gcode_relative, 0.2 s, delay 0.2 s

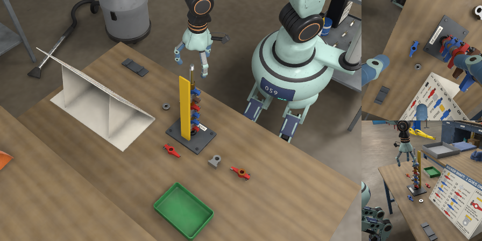R 300 -230 290, 0 -1 -100, 99 -13 0, 97, tips 0 -57 147, 49 28 147, -49 28 147. Base. Camera 1076 217 1171, -49 -33 -80, -53 85 -2

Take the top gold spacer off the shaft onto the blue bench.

G91 G1 X32.8 Y11.4 Z3.9 A0.0 B0.0 C0.0 S97.9
